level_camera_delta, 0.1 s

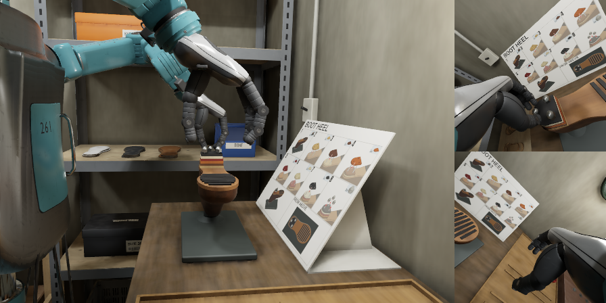R -9 48 484, 0 100 0, 99 0 14, 69, tips 15 5 124, 21 89 126, 4 89 125. L -40 112 850, 0 100 0, -89 0 -45, 19, tips 15 -30 124, 24 -64 125, 6 -64 125. Base. Camera 314, 0 15 99, 100 -2 0

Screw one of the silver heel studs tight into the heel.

R500500500t501500500i500500500m500499500 L499500500501447500500t500500500i500500500m500500500 B500500500
